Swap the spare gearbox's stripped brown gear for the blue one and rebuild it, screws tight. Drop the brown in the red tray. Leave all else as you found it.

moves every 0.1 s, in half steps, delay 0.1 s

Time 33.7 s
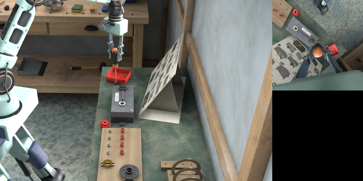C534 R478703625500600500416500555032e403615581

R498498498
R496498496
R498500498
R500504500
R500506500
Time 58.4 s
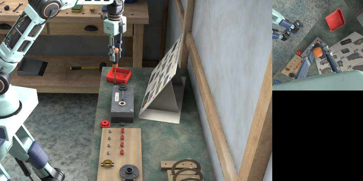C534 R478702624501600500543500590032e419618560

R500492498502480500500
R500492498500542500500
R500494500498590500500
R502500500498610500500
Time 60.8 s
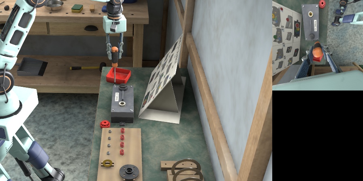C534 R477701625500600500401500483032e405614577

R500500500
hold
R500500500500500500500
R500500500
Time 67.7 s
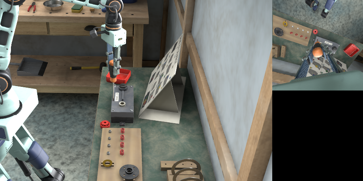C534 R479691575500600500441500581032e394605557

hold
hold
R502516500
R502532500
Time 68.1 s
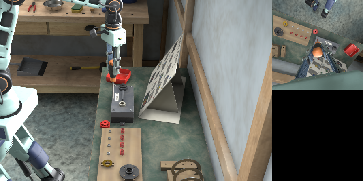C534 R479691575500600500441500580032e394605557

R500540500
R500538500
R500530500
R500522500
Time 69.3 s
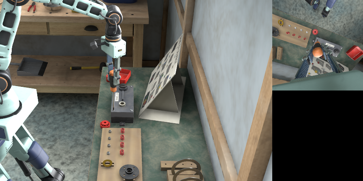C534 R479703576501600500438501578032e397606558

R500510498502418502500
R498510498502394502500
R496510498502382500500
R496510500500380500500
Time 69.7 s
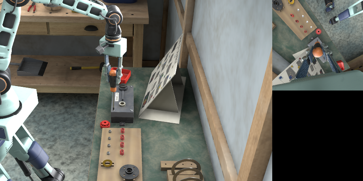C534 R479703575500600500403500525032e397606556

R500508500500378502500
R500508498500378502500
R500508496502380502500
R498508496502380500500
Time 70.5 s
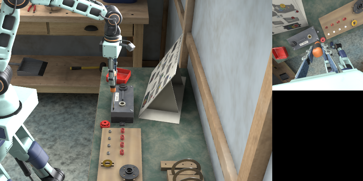C534 R478703575500600500497500400032e398606552

R500508498500378500500
R502508498502378500500
R502508498502378500500
R504508500500380502500
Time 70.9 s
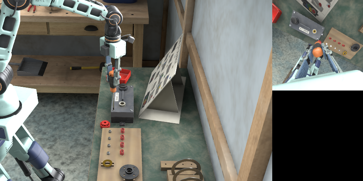C534 R479703574500600500577500436032e399606549

R502508502500380500500
R500508502500380500500
R500508500502378500500
R504508500502380502500
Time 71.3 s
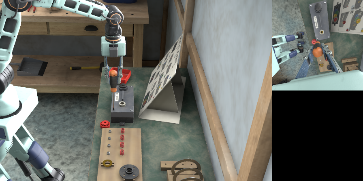C534 R479703575501600500598500520032e400606547

R504508500502378502500
R500508502500386500500
R500508502500428500500
R500508502
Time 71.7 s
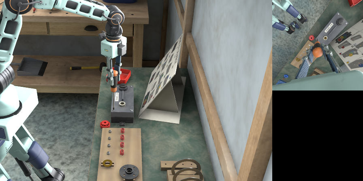C534 R479703575500600500551500586032e401607544

hold
hold
R500500500
R500492496502506500500
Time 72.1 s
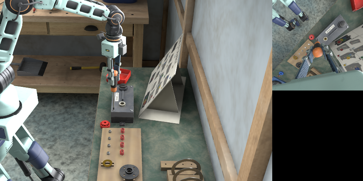C534 R479703575500600500547500588032e402607544

R500490498500546500500
R498494496500590500500
R500500500498610500500
R498500500498612500500
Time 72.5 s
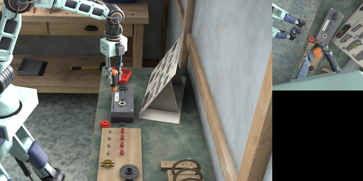C534 R479702574500600500581500558032e400607545

R498500500498612500500
R498500498500614500500
R498498498500614500500
R498498502498614500500
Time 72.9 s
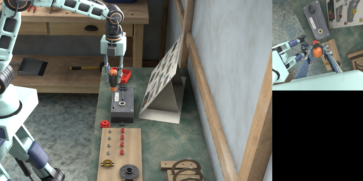C534 R479702574500600500598500478032e399606547

R498500502498614500500
R500500498500614500500
R496500500500614498500
R498500504498612500500
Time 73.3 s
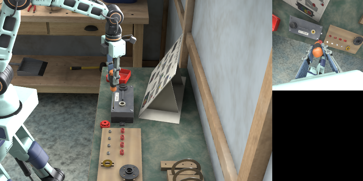C534 R479702574500600500547500412032e398606550

R498500506498614500500
R500500500500612500500
R498498500500614498500
R500498500500614500500
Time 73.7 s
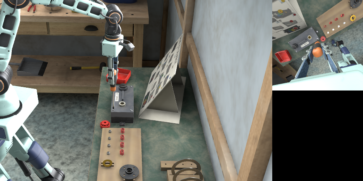C534 R478702575500600500464500407032e398606552

R502500504498614500500
R502502504498614500500
R502500500500612500500
R502500500500614500500
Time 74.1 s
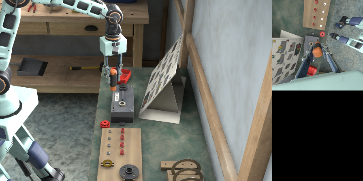C534 R478702576500600500406500466032e397606554

R502502500500614500500
R502502502498604500500
R502500502498564500500
R498500500500524498500
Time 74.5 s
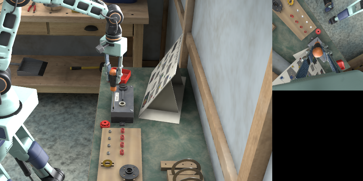C534 R479702576500600500410500543032e397606556

hold
R500498500500500500500
hold
R500500500
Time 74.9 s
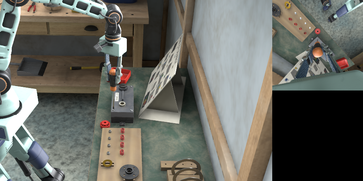C534 R479702576500600500412500547032e397606556

R498498498
R500488500
R500476500500504500500
R496460502500526500500
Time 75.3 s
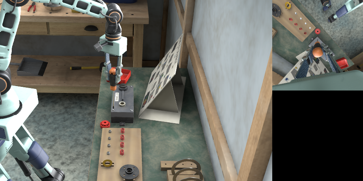C534 R479701576500600500412500547032e397606556

R490448502500548500500
R484456495500556500500
R477474487500554500500
R483488483500534502500
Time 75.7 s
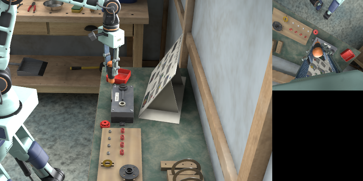C534 R476692575500600500433500574032e393604556

R489494485500512502500
hold
R498500496
hold
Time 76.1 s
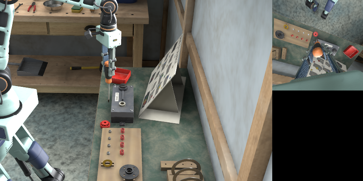C534 R474690572500600501441499581032e390603554

hold
hold
R521514511
R537528518
R531540518498500500500
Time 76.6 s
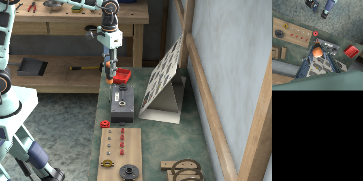C534 R477693574500600501441499581032e391604555

R510538507
R498528500
R498522498
R500518500
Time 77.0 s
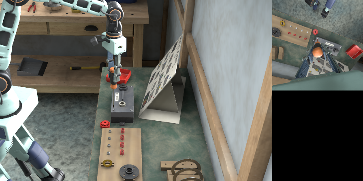C534 R479700575500600500441500581032e397606557

R500512500
R498508500
R500508500
R500508500
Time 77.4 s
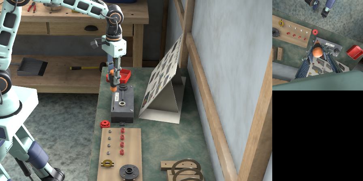C534 R479703575500600500441500581032e397606557

R500508498500496500500
R498508498500476500500
R498508498500448500500
R498508498500418500500
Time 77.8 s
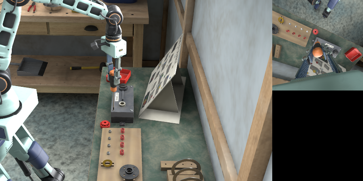C534 R479703575500600500431500573032e397606557

R498508498500394500500
R498508498500382500500
R498506498500378500500
R498506500498378500500
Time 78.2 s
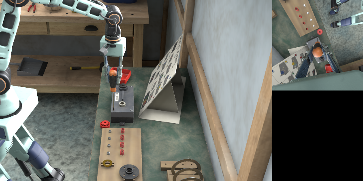C534 R479703575500600501400500503032e397606555

R498506500498380500500
R498506496500380500500
R500506496500380502500
R502506496500380502500
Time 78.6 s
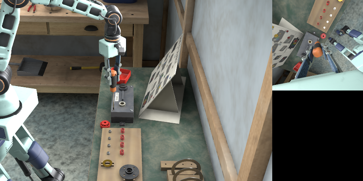C534 R478703575501600501435501424032e397606553

R500506496500378500500
R500506496500380500500
R500506496500380500500
R500506498498382500500
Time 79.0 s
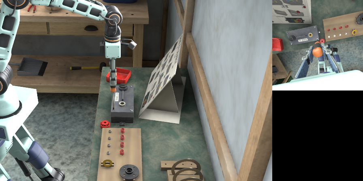C534 R478703574500600501520501402032e398606551

R502506496500378500500
R502506496500378500500
R504506500498380502500
R502506500498380500500
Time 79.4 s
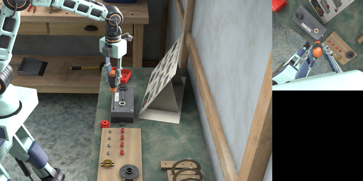C534 R479703574500600501589500455032e399606548

R502506500500380500500
R502506500500380500500e509504480
R502506500500380500500
R502506500500380500500
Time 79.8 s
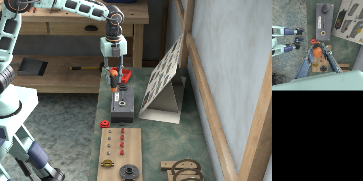C534 R479703574500600500591500541032e400607545

R500506500500386500500
R500506500500428500500
hold
hold
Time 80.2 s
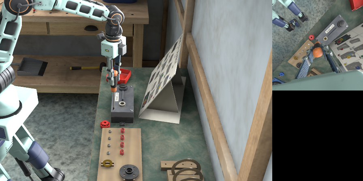C534 R479703574500600501548499588032e401607542

R500506500498498500500
hold
R500506500
R500498500
R502492498500508502500
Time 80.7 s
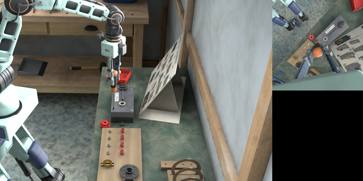C534 R479703575501600500547499588032e401607542

R500490498500548500500
R500496500498590500500
R498498500498610500500
R498500500498614500500
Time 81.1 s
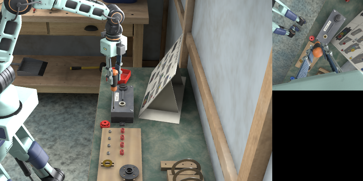C534 R479702574500600500574500567032e401607543

R496500496500614500500
R498500498500612500500
R498498498500612500500
R498498502498612500500
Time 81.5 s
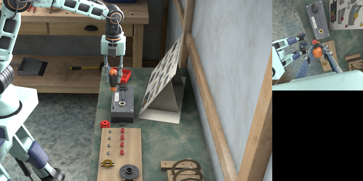C534 R479702574500600500599500487032e399606546

R498500502498616500500
R500500502498612500500
R498500500500612500500
R496498502500614498500
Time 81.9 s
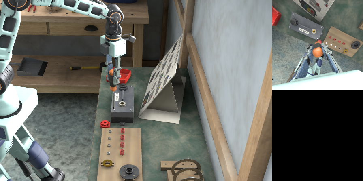C534 R479702574500600500556500417032e399606549

R496500502500614498500
R500500502500614500500
R502500502500614502500
R500500504498612500500
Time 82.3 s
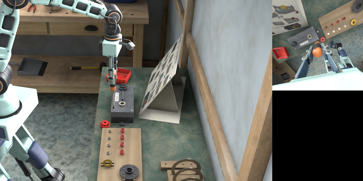C534 R478702575500600500474500403032e397605551

R502500504498614500500
R502498500500616500500
R504500500500614500500
R500502502498614498500
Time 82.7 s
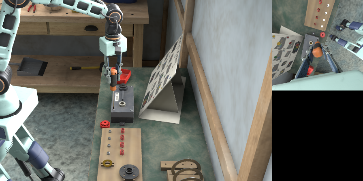C534 R479702575500600500410500456032e398606553

R502502502498612500500
R502500498500604500500
R502500498500566500500
R500500500
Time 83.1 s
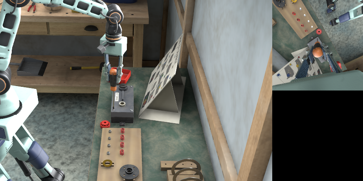C534 R479702575500600500407500537032e397606555

R500500502498504500500
hold
R500500500500500500500
R500496500
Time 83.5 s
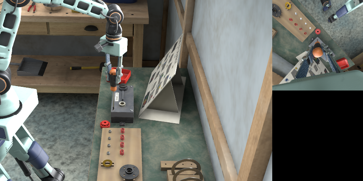C534 R479702575500600500412500547032e398606556

R500486500
R498474500500504500500
R494460502500526500500
R490448502500548500500
